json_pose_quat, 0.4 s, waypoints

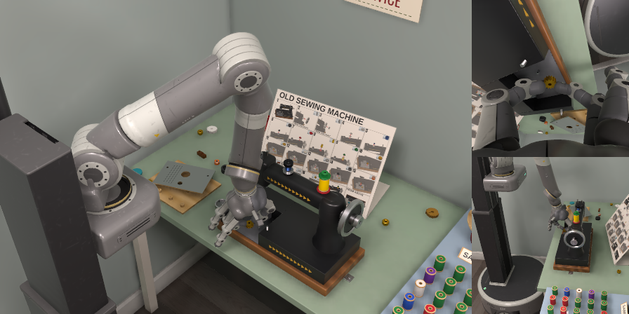R 450 -104 77, 21 13 -97, -86 50 -12, 15, tips 0 -21 158, 30 106 171, 0 17 160, -30 106 171. Base. Camera -494 -939 1321, 57 54 -62, 67 -74 -2
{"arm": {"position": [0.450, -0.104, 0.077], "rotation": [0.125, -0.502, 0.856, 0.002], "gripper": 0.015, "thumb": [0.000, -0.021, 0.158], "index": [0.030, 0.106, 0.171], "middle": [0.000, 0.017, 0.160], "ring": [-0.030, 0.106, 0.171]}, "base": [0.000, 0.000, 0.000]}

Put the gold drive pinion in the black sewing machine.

{"arm": {"position": [0.466, -0.119, 0.067], "rotation": [0.135, -0.593, 0.794, 0.012], "gripper": 0.000, "thumb": [0.000, -0.019, 0.156], "middle": [0.000, 0.014, 0.158], "ring": [-0.030, 0.105, 0.171]}, "base": [0.000, 0.000, 0.001]}
